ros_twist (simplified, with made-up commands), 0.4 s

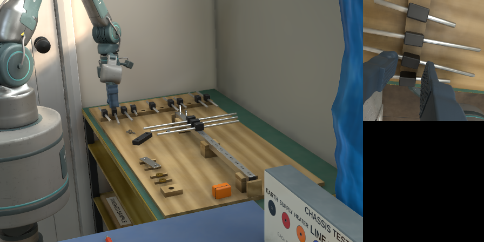R 357 279 72, 0 -9 -100, 2 -100 9, 37. Base. Camera 177 -1748 707, 19 92 -33, 97 -22 -5

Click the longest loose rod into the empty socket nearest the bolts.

twist: {linear: {x: 0.000, y: 0.000, z: -0.018}, angular: {x: 0.00, y: 0.00, z: 0.00}}
gripper: {position: 0.038}
cmd_vel: {linear: {x: 0.000, y: 0.000}, angular: {z: 0.000}}
